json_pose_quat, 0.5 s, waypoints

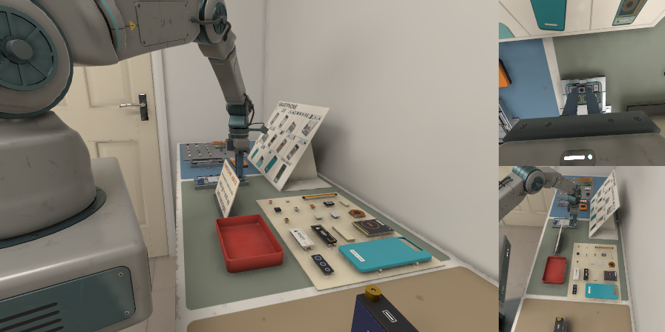R 554 432 41, 0 0 -100, -25 -97 0, 15. Base. Camera 148 -350 323, 48 83 -29, 87 -49 1
{"arm": {"position": [0.554, 0.432, 0.041], "rotation": [0.001, -0.992, 0.128, 0.000], "gripper": 0.015}, "base": [0.000, 0.000, 0.000]}

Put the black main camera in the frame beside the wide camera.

{"arm": {"position": [0.549, 0.379, 0.077], "rotation": [0.001, -1.000, -0.023, -0.002], "gripper": 0.023}}
